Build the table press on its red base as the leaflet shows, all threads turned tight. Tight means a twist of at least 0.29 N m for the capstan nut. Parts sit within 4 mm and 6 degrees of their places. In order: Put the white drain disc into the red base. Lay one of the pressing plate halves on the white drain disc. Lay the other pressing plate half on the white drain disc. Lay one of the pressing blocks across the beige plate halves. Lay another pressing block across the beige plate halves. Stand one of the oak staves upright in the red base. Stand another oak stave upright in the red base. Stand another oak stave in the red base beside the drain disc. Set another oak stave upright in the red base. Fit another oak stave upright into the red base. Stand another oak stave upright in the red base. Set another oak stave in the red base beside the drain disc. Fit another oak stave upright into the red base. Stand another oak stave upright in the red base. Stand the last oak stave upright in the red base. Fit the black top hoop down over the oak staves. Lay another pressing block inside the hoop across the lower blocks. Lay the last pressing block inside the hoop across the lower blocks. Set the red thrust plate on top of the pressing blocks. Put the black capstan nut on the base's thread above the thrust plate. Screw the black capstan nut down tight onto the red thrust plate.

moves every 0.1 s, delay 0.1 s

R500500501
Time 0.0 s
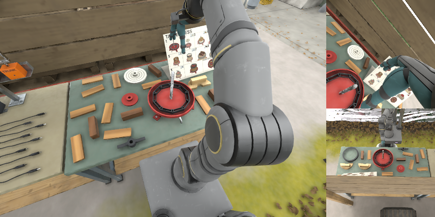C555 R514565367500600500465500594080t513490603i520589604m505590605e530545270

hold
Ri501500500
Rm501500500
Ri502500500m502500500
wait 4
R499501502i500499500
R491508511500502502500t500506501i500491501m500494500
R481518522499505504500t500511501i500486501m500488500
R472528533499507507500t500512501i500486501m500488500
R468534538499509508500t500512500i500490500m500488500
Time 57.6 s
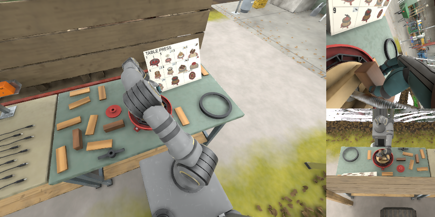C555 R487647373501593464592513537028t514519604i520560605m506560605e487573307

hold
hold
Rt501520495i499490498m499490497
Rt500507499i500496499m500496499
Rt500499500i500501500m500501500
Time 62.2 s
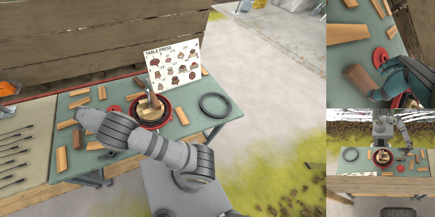C555 R421669342534594492470519594045t512510605i520569605m505569606e473579286

R501500499
hold
hold
hold
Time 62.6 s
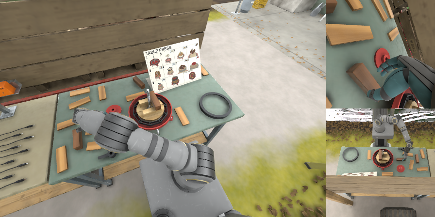C555 R421669341535594493469519593045t512510605i520569605m505569606e473578285

hold
R500508501
R500516501499501501500
R500523501
R500523500
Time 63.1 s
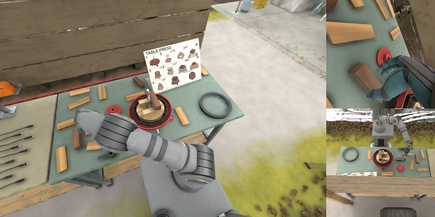C555 R421672341534594492469519593045t512510605i520569605m505569606e472580285

R500519500
R501514500
hold
R501503501
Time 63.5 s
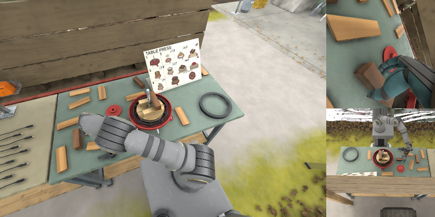C555 R421679341534594492469519593045t512510605i520569605m505569606e470584286

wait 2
R501499500
Rt500503500i500497500m500497500
Rt500505500i500495500m500494500
hold
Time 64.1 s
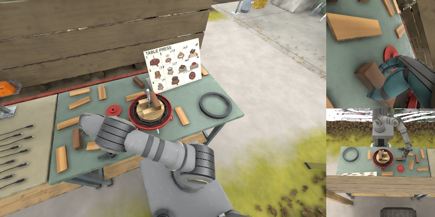C555 R421680341534594492469519593045t512511605i520568605m505568606e470585286

Rt500505500i500495500m500494500
Rt500505500i500495500m500494500
Ri500495500m500494500
Rt500500499i500495500m500499499
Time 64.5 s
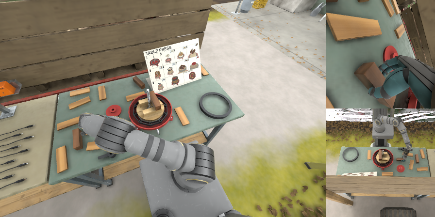C555 R421680341534594492469519593033t512516605i520562605m505562606e470585286

Rt501507499i499498500m500497499
Rt501518496i499494499m500492497
Rt502528492i498490497m500488496
R501498501t502528491i498487496m500487495
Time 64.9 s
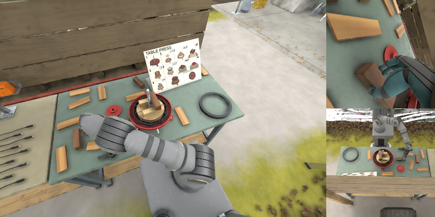C555 R421680341534594492469519593031t513517605i520560606m505560605e470585286

R501492501t503528491i498486496m499485495
R500484501
R500473500
R501466500t502527491
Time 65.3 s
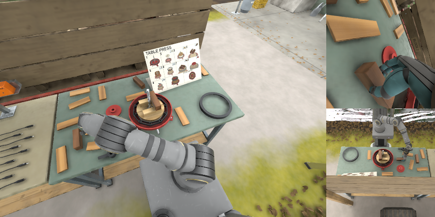C555 R421677341534594492469519593029t513518604i519560605m505560606e470583286

R501466500
R501472501
R501483501
hold
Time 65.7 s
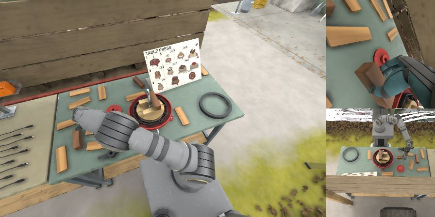C555 R421666341534594492469519593029t513518604i519560605m505560606e474577285

hold
hold
R504492501500494500500
R508484502500488499500
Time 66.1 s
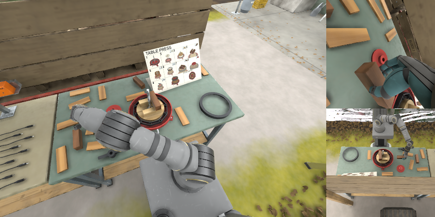C555 R421664341534594492469519593029t513518604i519560605m505560606e474576285

R512477503500483500500
R514475503501480500500
R516474503501479500500
R517474504501478499500
